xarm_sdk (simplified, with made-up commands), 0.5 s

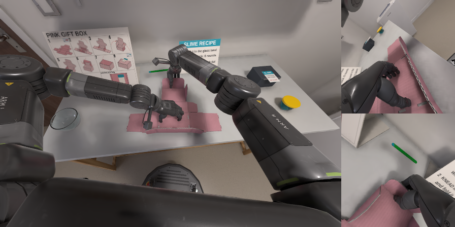R 612 61 818, -33 -3 -94, 90 27 -33, 0, tips 17 46 122, 22 58 126, 4 56 127, -13 53 122, -27 51 109. L 383 40 817, 11 1 -99, -21 98 -2, 75, tips 20 3 124, 22 -87 125, 4 -87 125, -12 -88 121, -27 -90 109. Base. Head 6 54. Camera 102 8 1325, 52 6 -85, 10 -99 -1
right.set_servo_cartesian([612.5, 60.9, 818.0, -160.7, -3.4, 105.5])
right.set_gripper_position(0)
right.move_thumb(17.4, 45.5, 122.3)
right.move_index(21.6, 58.2, 125.7)
right.move_middle(3.7, 55.6, 126.6)
right.move_ring(-12.6, 53.0, 122.2)
right.move_little(-27.2, 50.6, 108.9)
left.set_servo_cartesian([382.6, 40.1, 817.3, -179.1, 6.0, -167.8])
left.set_gripper_position(666)
left.move_thumb(19.8, 2.9, 124.4)
left.move_index(22.1, -87.5, 125.4)
left.move_middle(3.7, -87.1, 125.0)
left.move_ring(-12.2, -87.6, 121.5)
left.move_little(-27.2, -89.8, 109.0)
base.move(0.0, 0.0, 0.0)
head.move(5.9, 53.7)

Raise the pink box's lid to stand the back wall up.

right.set_servo_cartesian([596.7, 60.5, 814.3, -160.1, -3.4, 105.3])
right.move_thumb(20.0, 73.5, 106.0)
right.move_index(19.6, 39.2, 117.7)
right.move_middle(4.8, 43.1, 120.9)
right.move_ring(-11.8, 48.1, 119.8)
right.move_little(-26.6, 49.6, 108.7)
left.set_servo_cartesian([382.7, 48.1, 799.8, -179.9, 6.0, -167.0])
left.set_gripper_position(537)
left.move_thumb(22.7, -5.2, 124.4)
left.move_index(19.9, -78.7, 125.5)
left.move_middle(3.7, -87.2, 124.9)
left.move_ring(-12.2, -87.4, 121.4)
left.move_little(-27.2, -89.7, 109.3)
base.move(-0.1, 0.0, 0.0)
